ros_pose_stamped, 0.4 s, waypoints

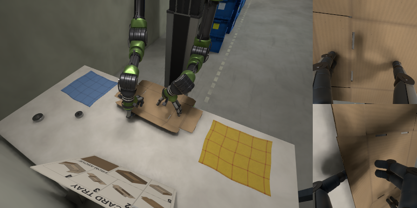R 570 70 28, -40 -1 -92, -92 -3 40, 41, tips 0 -30 130, 12 28 130, -12 28 130. L 453 216 16, 1 0 -100, 6 -100 0, 126, tips 0 76 146, 12 -74 147, -12 -75 146. Base. Camera 947 469 693, -54 -37 -76, -55 83 -2
right_pose: {position: {x: 0.5696, y: 0.0701, z: 0.0280}, orientation: {x: 0.702, y: -0.682, z: -0.141, w: 0.147}}
right_gripper: {position: 0.0409}
right_thumb: {thumb_x: 0.0000, thumb_y: -0.0300, thumb_z: 0.1299}
right_index: {index_x: 0.0115, index_y: 0.0279, index_z: 0.1303}
right_middle: {middle_x: -0.0115, middle_y: 0.0281, middle_z: 0.1302}
left_pose: {position: {x: 0.4533, y: 0.2156, z: 0.0161}, orientation: {x: -1.000, y: -0.029, z: -0.004, w: 0.001}}
left_gripper: {position: 0.1261}
left_thumb: {thumb_x: 0.0000, thumb_y: 0.0758, thumb_z: 0.1459}
left_index: {index_x: 0.0115, index_y: -0.0745, index_z: 0.1467}
left_middle: {middle_x: -0.0115, middle_y: -0.0746, middle_z: 0.1461}
base: {forward: 0.0000, left: 0.0000, turn_left: 0.000}

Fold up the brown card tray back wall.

right_pose: {position: {x: 0.5593, y: 0.0712, z: 0.0455}, orientation: {x: 0.710, y: -0.683, z: -0.118, w: 0.122}}
right_gripper: {position: 0.0380}
right_thumb: {thumb_x: 0.0000, thumb_y: -0.0266, thumb_z: 0.1280}
right_index: {index_x: 0.0115, index_y: 0.0272, index_z: 0.1302}
right_middle: {middle_x: -0.0115, middle_y: 0.0280, middle_z: 0.1303}
left_pose: {position: {x: 0.4531, y: 0.2156, z: 0.0054}, orientation: {x: -1.000, y: -0.028, z: -0.001, w: 0.001}}
left_gripper: {position: 0.1184}
left_thumb: {thumb_x: 0.0000, thumb_y: 0.0734, thumb_z: 0.1471}
left_index: {index_x: 0.0115, index_y: -0.0718, index_z: 0.1476}
left_middle: {middle_x: -0.0115, middle_y: -0.0716, middle_z: 0.1481}
